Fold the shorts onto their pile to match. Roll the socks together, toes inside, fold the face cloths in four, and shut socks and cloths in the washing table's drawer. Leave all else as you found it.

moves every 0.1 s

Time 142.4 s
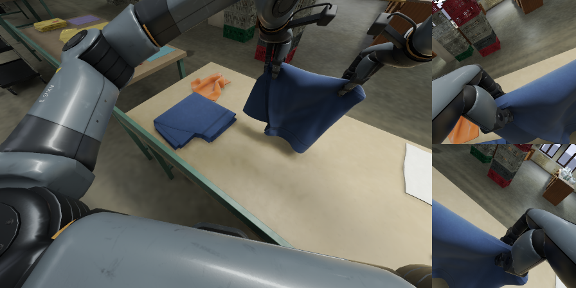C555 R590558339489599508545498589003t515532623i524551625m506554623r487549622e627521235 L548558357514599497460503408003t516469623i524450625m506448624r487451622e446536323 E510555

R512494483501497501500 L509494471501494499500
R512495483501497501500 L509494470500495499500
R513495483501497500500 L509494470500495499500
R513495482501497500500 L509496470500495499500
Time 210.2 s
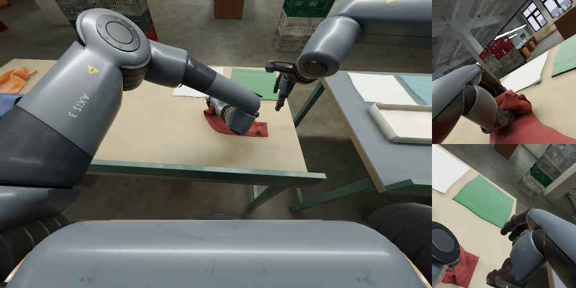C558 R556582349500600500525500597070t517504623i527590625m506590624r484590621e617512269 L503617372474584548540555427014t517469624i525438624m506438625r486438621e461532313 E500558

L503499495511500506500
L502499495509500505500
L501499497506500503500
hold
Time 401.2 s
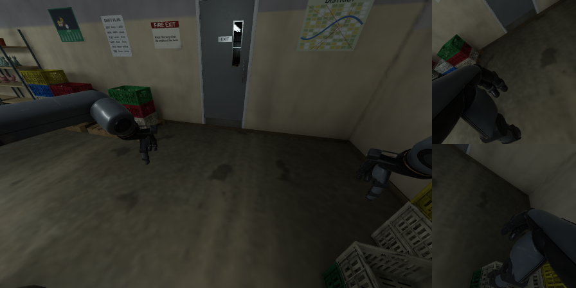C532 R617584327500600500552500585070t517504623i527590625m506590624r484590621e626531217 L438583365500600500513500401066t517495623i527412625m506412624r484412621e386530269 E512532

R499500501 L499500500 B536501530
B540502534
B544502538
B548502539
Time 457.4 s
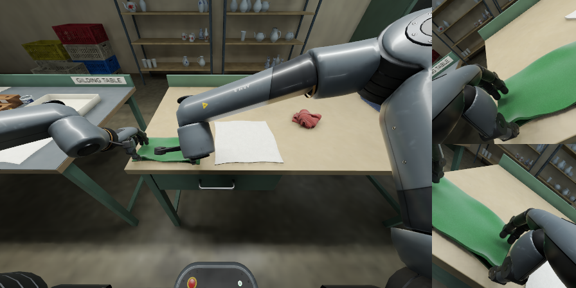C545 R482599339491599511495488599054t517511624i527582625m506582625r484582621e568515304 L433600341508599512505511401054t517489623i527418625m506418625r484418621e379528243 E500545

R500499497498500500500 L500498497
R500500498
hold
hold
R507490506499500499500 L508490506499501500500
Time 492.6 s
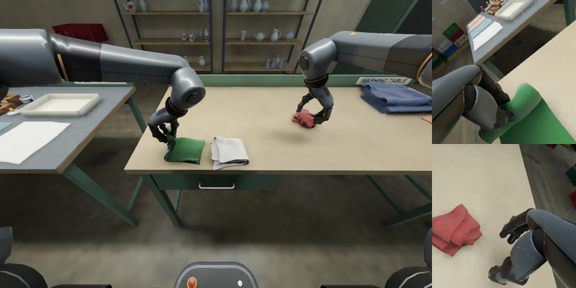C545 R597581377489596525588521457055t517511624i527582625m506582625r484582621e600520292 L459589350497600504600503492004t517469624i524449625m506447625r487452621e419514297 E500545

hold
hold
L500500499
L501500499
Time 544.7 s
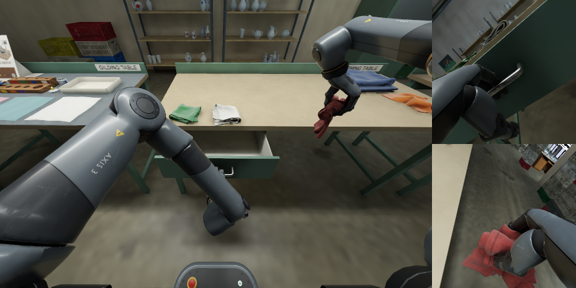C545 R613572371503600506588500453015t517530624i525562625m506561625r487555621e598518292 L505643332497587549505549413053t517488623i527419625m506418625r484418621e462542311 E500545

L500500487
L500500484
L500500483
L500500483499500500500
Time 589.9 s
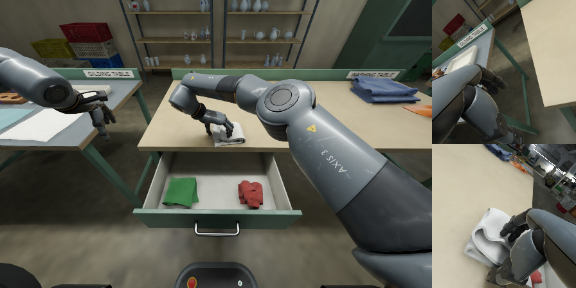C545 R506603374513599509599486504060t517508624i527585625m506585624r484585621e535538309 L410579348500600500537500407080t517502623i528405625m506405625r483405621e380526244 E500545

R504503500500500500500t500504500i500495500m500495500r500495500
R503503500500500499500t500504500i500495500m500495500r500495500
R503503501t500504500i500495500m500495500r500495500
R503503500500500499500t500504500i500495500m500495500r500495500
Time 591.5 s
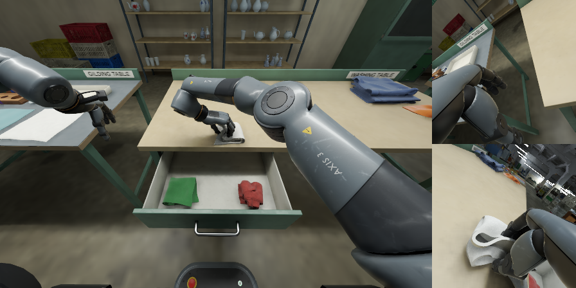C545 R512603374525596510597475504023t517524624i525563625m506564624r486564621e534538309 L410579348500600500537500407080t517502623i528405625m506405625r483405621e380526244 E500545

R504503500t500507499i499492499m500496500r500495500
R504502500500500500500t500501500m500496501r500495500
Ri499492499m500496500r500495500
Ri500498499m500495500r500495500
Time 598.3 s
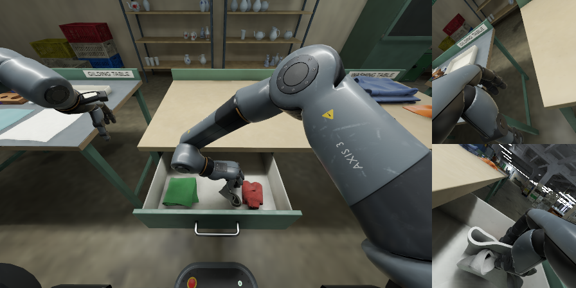C545 R520622325534594506594467494007t514528624i524551625m506553626r487549621e538525307 L410579348500600500537500407080t517502623i528405625m506405625r483405621e380526244 E500545

R500513499
R500504500501500499500
hold
R500499500500500500500
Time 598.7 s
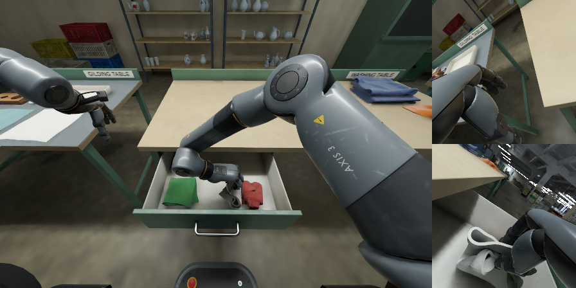C545 R520625325535594507594466494007t514529624i524551625m506553626r487549621e537528307 L410579348500600500537500407080t517502623i528405625m506405625r483405621e380526244 E500545

R500500500
R499504500
R497508499
R495509500
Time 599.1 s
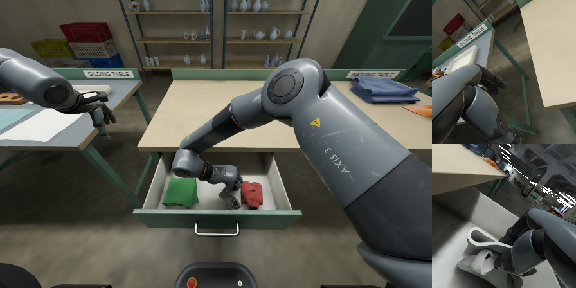C545 R519627325534594506594466494007t514529624i524551625m506553626r487549621e536529307 L410579348500600500537500407080t517502623i528405625m506405625r483405621e380526244 E500545

R493508500
R492507500
R490506500
R488506500
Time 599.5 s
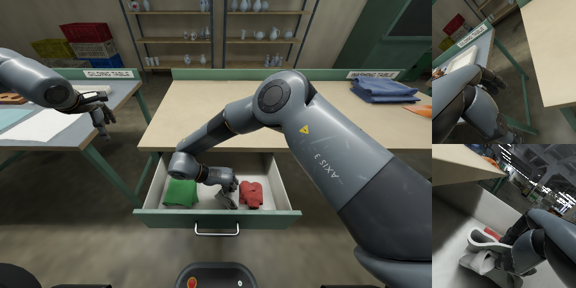C545 R515630325534594506594466494007t514529624i524551625m506553626r487549621e533533307 L410579348500600500537500407080t517502623i528405625m506405625r483405621e380526244 E500545

R487506500
R486507499
R486507500500500501500
R486507500
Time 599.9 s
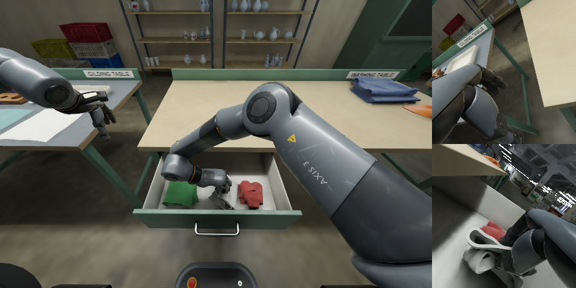C545 R509633325534594506594467494007t514528624i524551625m506553626r487549621e529538307 L410579348500600500537500407080t517502623i528405625m506405625r483405621e380526244 E500545

R486507500501500502500
R488507500
R490508500500500502500
R494510500500499502500
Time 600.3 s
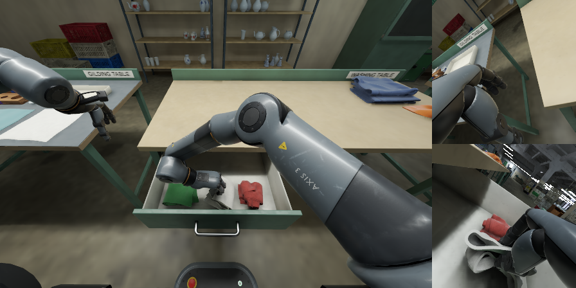C545 R504637325531595506595469494007t514528624i524551625m506553626r487549621e526542306 L410579348500600500537500407080t517502623i528405625m506405625r483405621e380526244 E500545

R499511499500499503500
R502512500500499504500
R503512500500499505500
R504511500501499504500
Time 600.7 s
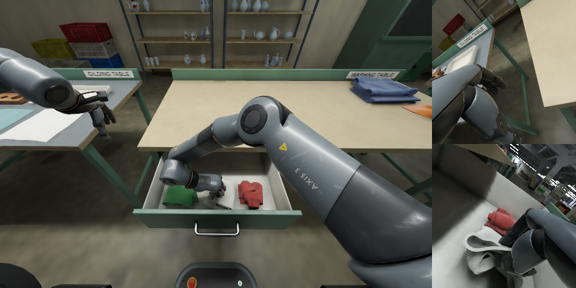C545 R504642325525596507597475496007t514528625i524551625m506552626r487549620e527544306 L410579348500600500537500407080t517502623i528405625m506405625r483405621e380526244 E500545

R506510500501500504500
R507509500500500504500e511504505
R507507500500500503500e511505505
R504504501e508503503
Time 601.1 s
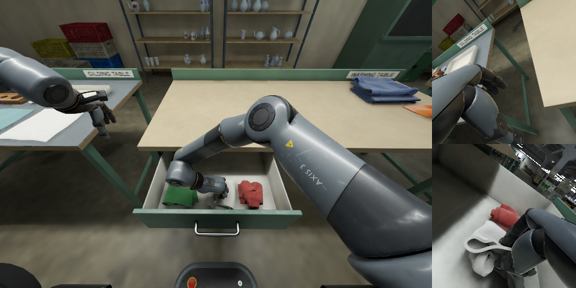C545 R507645325521597508598479495007t514528625i524550625m506552626r487549620e531545308 L410579348500600500537500407080t517502623i528405625m506405625r483405621e380526244 E500545

hold
R501502500
hold
hold
R498502500500500502500
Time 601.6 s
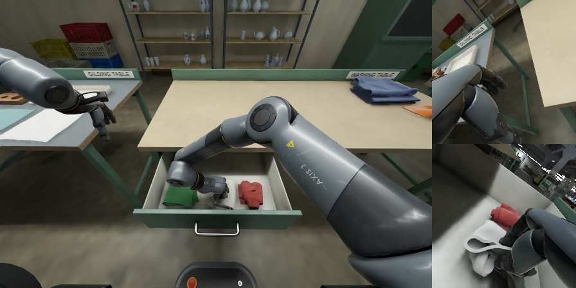C545 R507646326520598508598480495007t514528625i524550625m506552626r487548620e532545309 L410579348500600500537500407080t517502623i528405625m506405625r483405621e380526244 E500545

R496502500500500504500t506536487i499485494m500493496r500504501
R495502500500500504500t504508498i501512502m500516501r498519503
R495501500500500503500t503480500i503532502m500533501r497538502
R495501500t503471499i504541499m500534499r496539500
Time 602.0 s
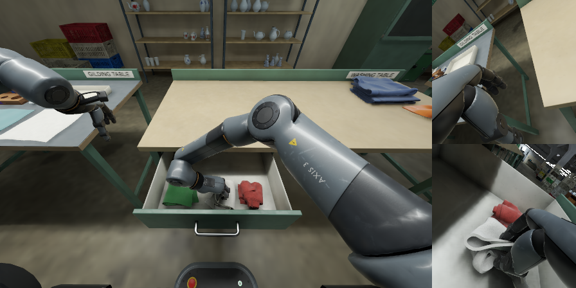C545 R505646326516598508599485495034t516521625i526570627m506574627r485575623e533544309 L410579348500600500537500407080t517502623i528405625m506405625r483405621e380526244 E500545

R495502500500500501500t502466498i503535496m500527497r497528497
R494501500500500502500t501484498m500514497r499512498
R494500500t500496499i500505499m500506499r500503499
R496499500500500501500t500502500i500498501
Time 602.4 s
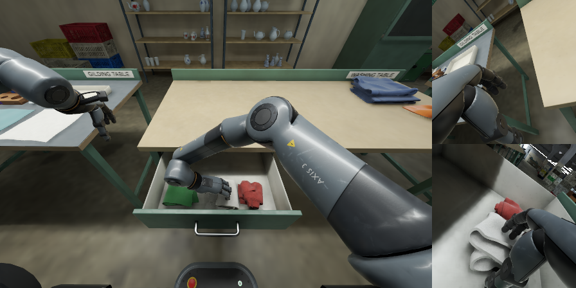C545 R502646326514599508599487495079t517499623i528596624m506594624r483594621e532545309 L410579348500600500537500407080t517502623i528405625m506405625r483405621e380526244 E500545

R497500500500500501500
R497500500500500502500
R497500500m500499500
R497500500500500501500
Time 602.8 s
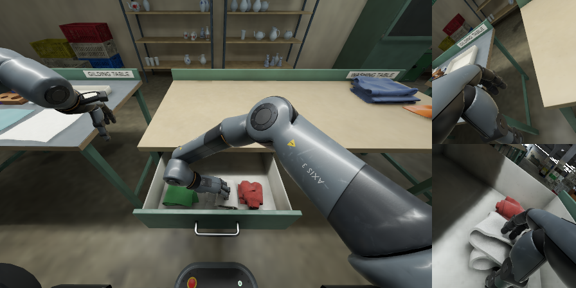C545 R501646326512599508599489495077t517500623i528593625m506593624r483593621e532545309 L410579348500600500537500407080t517502623i528405625m506405625r483405621e380526244 E500545

R497500500500500501500
R497500500500500501500
R497500500500500501500
R497500500500500502500
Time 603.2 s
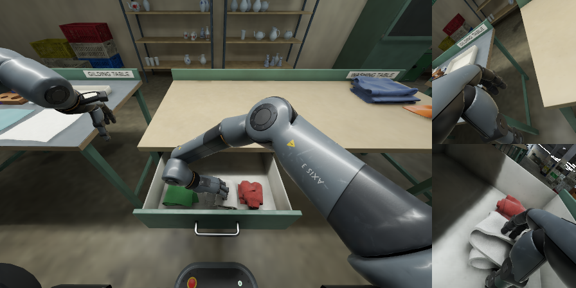C545 R500646326510599508599490495077t517500623i528593625m506593624r483593621e532545308 L410579348500600500537500407080t517502623i528405625m506405625r483405621e380526244 E500545

R497500500
R497500500
R497500500500500501500
R497500500
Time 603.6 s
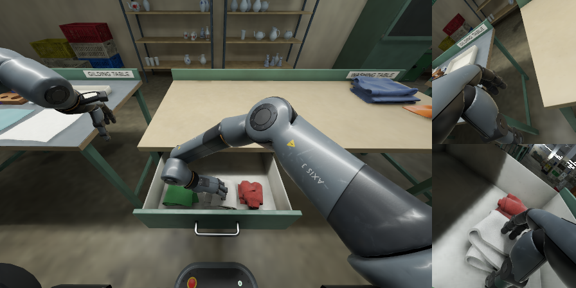C545 R498646326508599508600492495077t517500623i528593625m506593624r483593621e532545308 L410579348500600500537500407080t517502623i528405625m506405625r483405621e380526244 E500545

R497500500
R497500500500500501500
R497500500
hold
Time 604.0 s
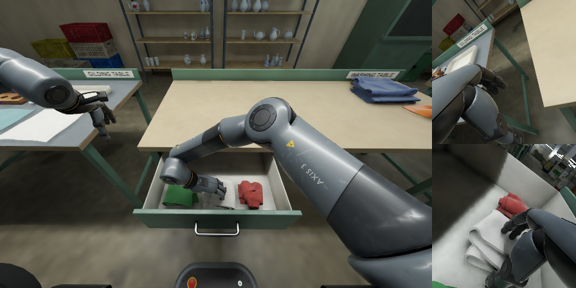C545 R497646326508599508600493495077t517500623i528593625m506593624r483593621e531546308 L410579348500600500537500407080t517502623i528405625m506405625r483405621e380526244 E500545

hold
hold
R501486500
R501472500
R502466501
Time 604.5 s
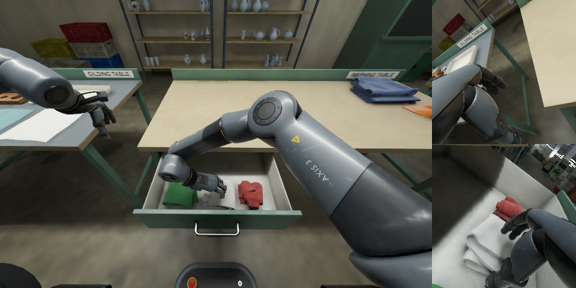C545 R497640326507599508600493495077t517500623i528593625m506593624r483593621e533541308 L410579348500600500537500407080t517502623i528405625m506405625r483405621e380526244 E500545

R503466500
R505464500500498499500
R507462501499496499500
R511460501498495499500
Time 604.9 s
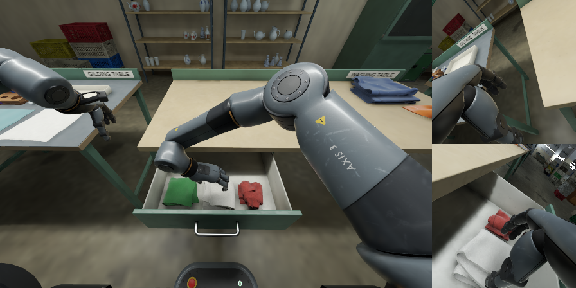C545 R499624326507599508600493499077t517500623i528593625m506593624r483593621e538529308 L410579348500600500537500407080t517502623i528405625m506405625r483405621e380526244 E500545

R515459501498494499500
R518460501499494499500
R521461501499494499500e524468490
R523464501498494499500
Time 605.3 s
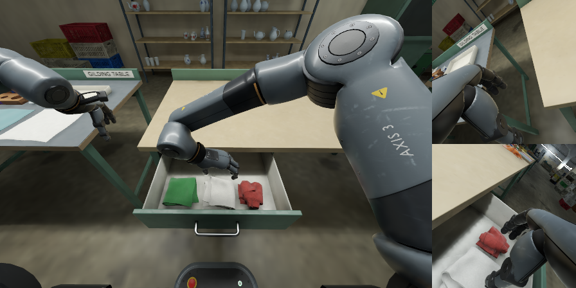C545 R507606326507599507599492508077t517500623i528593625m506593624r483593621e549515305 L410579348500600500537500407080t517502623i528405625m506405625r483405621e380526244 E500545

R525469501498493499500
R528473502498490500500
R533475503498487500500
R538476504498486500500
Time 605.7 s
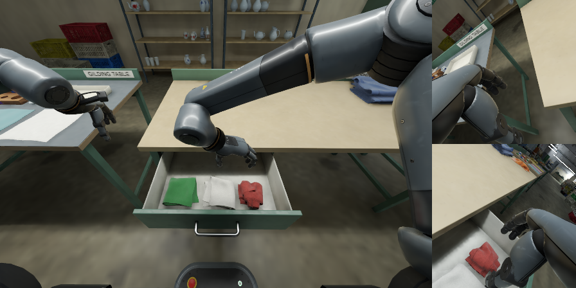C545 R519594327506600506597493524077t517500623i528593625m506593624r483593621e564505299 L410580348500600500537500407080t517502623i528405625m506405625r483405621e380526244 E500545

R541477505498486500500
R544480506498487500500
R547481507498487500500
R547483508498486501500e552499463
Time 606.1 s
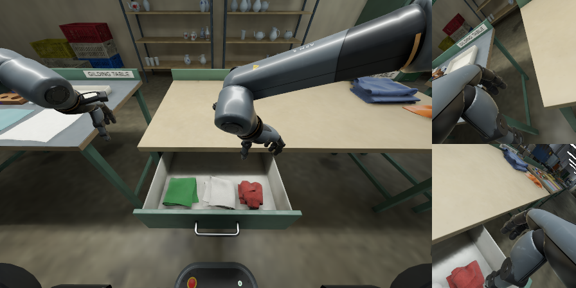C545 R539585330504600504589494544077t517500623i528593625m506593624r483593621e588501287 L410580348500600500537500407080t517502623i528405625m506405625r483405621e380526244 E500545

R547486508498486501500e549504460
R545489508498486500500
R542491508499487500500
R540494509499487500500
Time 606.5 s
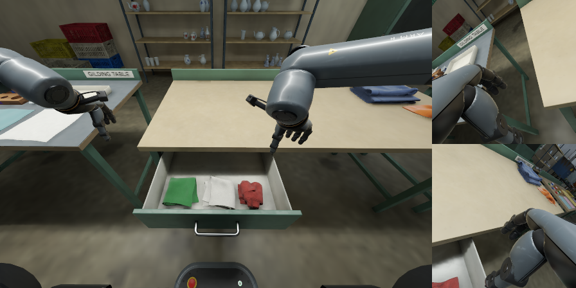C545 R558579333502600502578497563077t517500623i528593625m506593624r483593621e608506270 L410579348500600500537500407080t517502623i528405625m506405625r483405621e380526244 E500545

R538496510499486500500
R536496510499486500500
R535497510499486500500
R533497511499487500500
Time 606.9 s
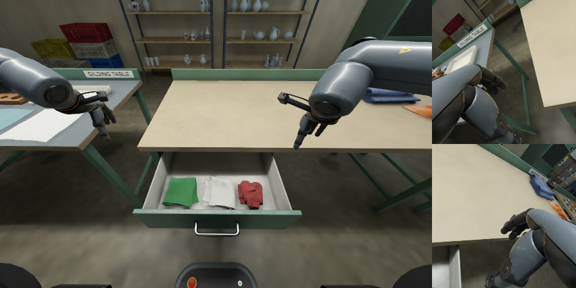C545 R574578338501600501563499578077t517500623i528593625m506593624r483593621e621516255 L410579348500600500537500407080t517502623i528405625m506405625r483405621e380526244 E500545

R532497512500488500500
R531498512500488501500
R529499511499488501500
R527499511499489500500
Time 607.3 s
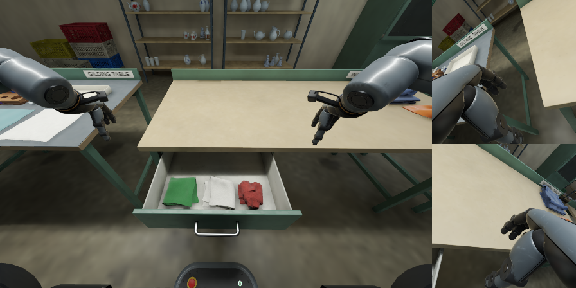C545 R588577343500600500547500588077t517500623i528593625m506593624r483593621e625524246 L410579348500600500537500407080t517502623i528405625m506405625r483405621e380526244 E500545

R524499510500490500500
R514500506
R505500502500498500500
hold
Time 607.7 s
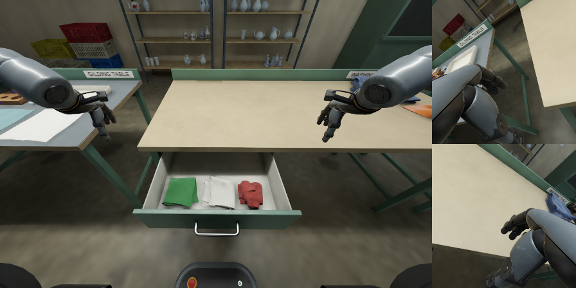C545 R595577346500600500538500592077t517500623i528593625m506593624r483593621e626526244 L410579348500600500537500407080t517502623i528405625m506405625r483405621e380526244 E500545

hold
hold
B499500497
B498500491
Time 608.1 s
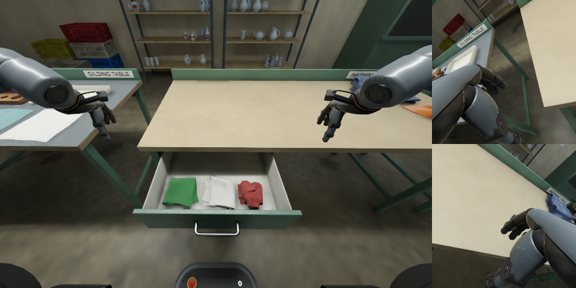C545 R595577346500600500538500592077t517500623i528593625m506593624r483593621e626526243 L410579348500600500537500407080t517502623i528405625m506405625r483405621e380526244 E500545

B496500483
B494500476
R501500499 L501499500 B493500470
B492500465
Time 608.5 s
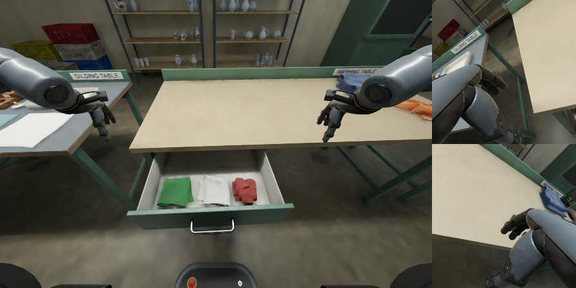C545 R595577346500600500538500592077t517500623i528593625m506593624r483593621e626526244 L410579348500600500537500407080t517502623i528405625m506405625r483405621e380525244 E500545

L501500500 B490500459
B488501453
R501499499 B487501448
B486501444
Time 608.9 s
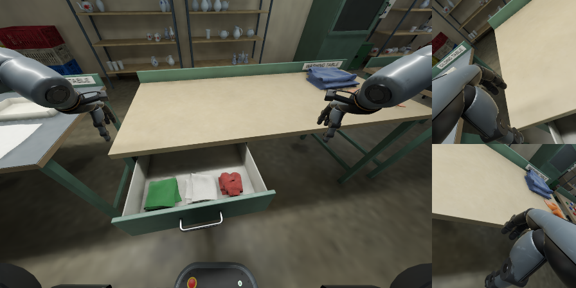C545 R595577346500600500538500592077t517500623i528593625m506593624r483593621e627526240 L410579348500600500537500407080t517502623i528405625m506405625r483405621e381525246 E500545

R501500499 B485501440
L500500501 B484501434
B483501430
B482501427
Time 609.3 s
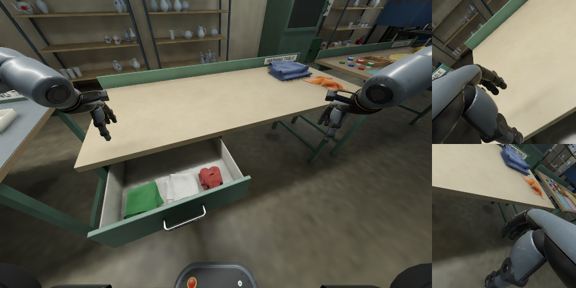C545 R595577345500600500538500592077t517500623i528593625m506593624r483593621e626527243 L410579348500600500537500407080t517502623i528405625m506405625r483405621e380525244 E500545

B481501424
R500499499500501500500 B480502421
B479502418
L501500499 B479502418
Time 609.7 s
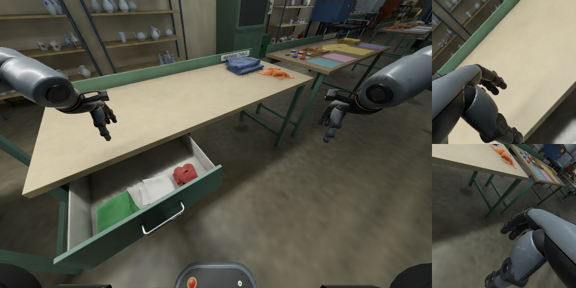C545 R595577345500600499539500592077t517500623i528593625m506593624r483593621e626527243 L410579348500600500537500407080t517502623i528405625m506405625r483405621e380525244 E500545

B480502418
L500500500 B480502417
B479502417
B479502417
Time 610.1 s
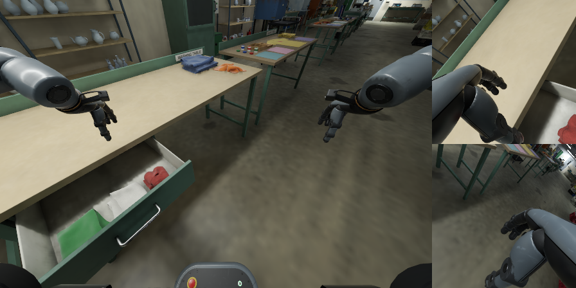C545 R595577345500600499539501592077t517500623i528593625m506593624r483593621e626526243 L410580348500600499537500407080t517502623i528405625m506405625r483405621e380525244 E500545

B479502418
B480502420
B481502422
L499500500 B481502424
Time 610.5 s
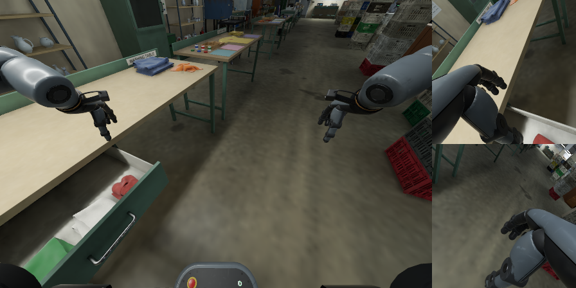C545 R595577345500600500539500592077t517500623i528593625m506593624r483593621e626527243 L410579348500600500537500407080t517502623i528405625m506405625r483405621e380525245 E500545

B482502427
B483502431
R499500500 B483502435
B484501439
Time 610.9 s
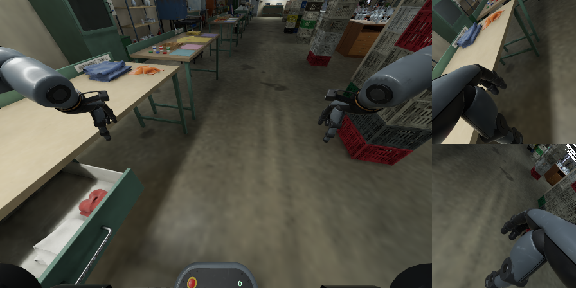C545 R595577345500600500539500592077t517500623i528593625m506593624r483593621e627527239 L410579348500600500537500407080t517502623i528405625m506405625r483405621e381525247 E500545

R499500500 L499500499 B486501444
B488501448
B489501452
B490501457
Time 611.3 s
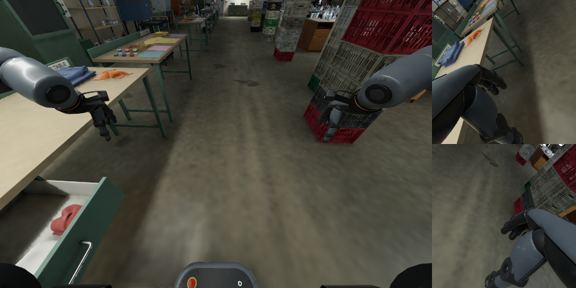C545 R595577345500600500539500592077t517500623i528593625m506593624r483593621e626526243 L410579348500600500537500407080t517502623i528405625m506405625r483405621e380525244 E500545

B491501463
R499499500 B492501469
L499500500 B494501476
R499500501500499500500 B496501483
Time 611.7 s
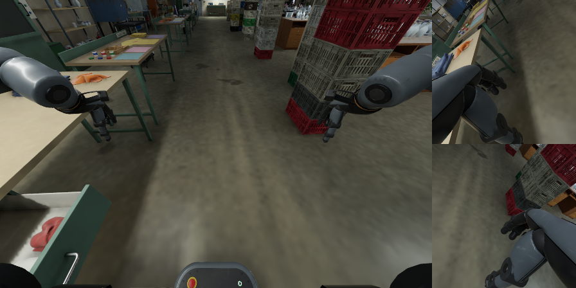C545 R595577345500600500539500592077t517500623i528593625m506593624r483593621e626526244 L410579348500600500537500407080t517502623i528405625m506405625r483405621e380525245 E500545

L498500500 B498501489
R499500501
B503501498
R500500500 L500501500 B508501499
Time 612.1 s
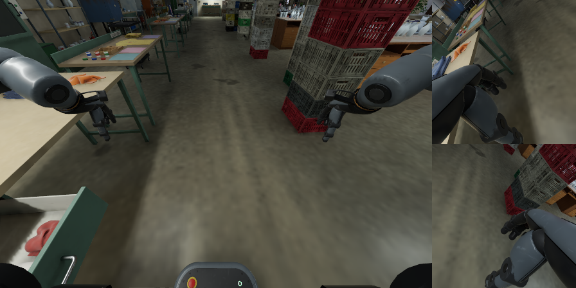C545 R595577346500600500538500592077t517500623i528593625m506593624r483593621e626526244 L410579348500600500537500407080t517502623i528405625m506405625r483405621e380526244 E500545

B515501498
L500501501 B522501497
B528501494
B534500492
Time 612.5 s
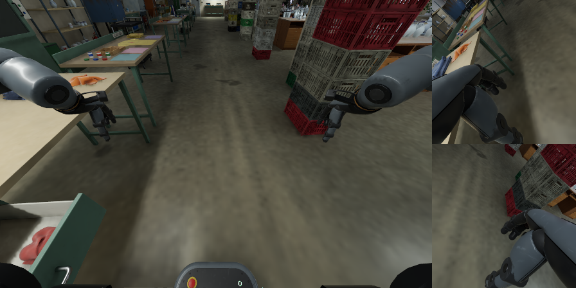C545 R595577346500600500538500592077t517500623i528593625m506593624r483593621e626526244 L410579348500600500537500407080t517502623i528405625m506405625r483405621e380526244 E500545

B540500491
B545500492
B550499493
B555499493
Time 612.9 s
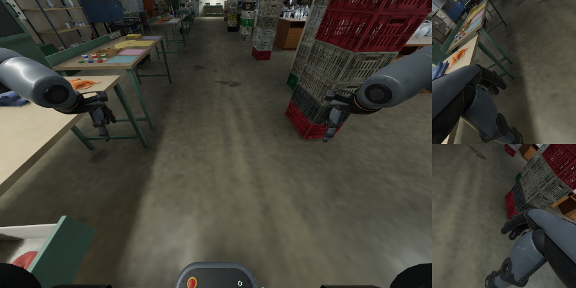C545 R595577346500600500538500592077t517500623i528593625m506593624r483593621e626526244 L410579348500600500537500407080t517502623i528405625m506405625r483405621e380526244 E500545

B558499494
B562499496
B566499496
B568498497
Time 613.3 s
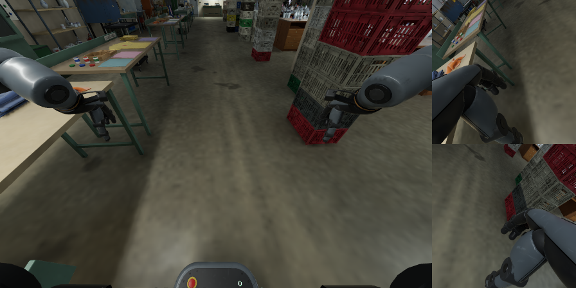C545 R595577346500600500538500592077t517500623i528593625m506593624r483593621e626526244 L410579348500600500537500407080t517502623i528405625m506405625r483405621e380526244 E500545

B569498497
B571498499
R500500500 B572499501
B572499502
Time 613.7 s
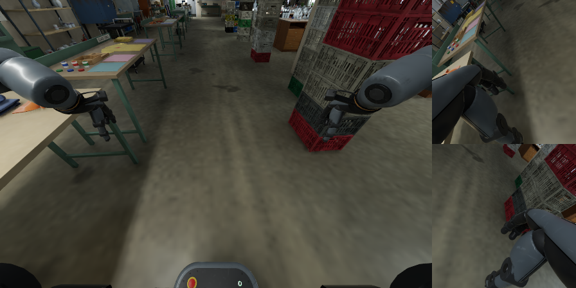C545 R595577346500600500538500592077t517500623i528593625m506593624r483593621e626526244 L410579348500600500537500407080t517502623i528405625m506405625r483405621e380526244 E500545

B572499502
B571499502
B569499503
B567499503
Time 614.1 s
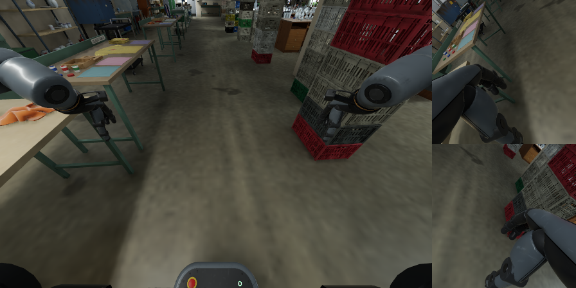C545 R595577346500600500538500592077t517500623i528593625m506593624r483593621e626526243 L410579348500600500537500407080t517502623i528405625m506405625r483405621e380526244 E500545

B564499503
B560500502
B556500502
B552500501
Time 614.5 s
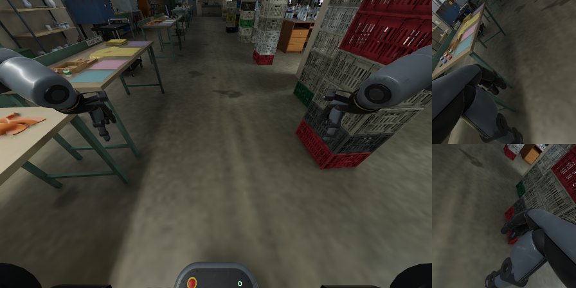C545 R595577346500600499538501592077t517500623i528593625m506593624r483593621e626526243 L410579348500600500537500407080t517502623i528405625m506405625r483405621e380526244 E500545

B547500500
B542500501
B537500501
B531500500
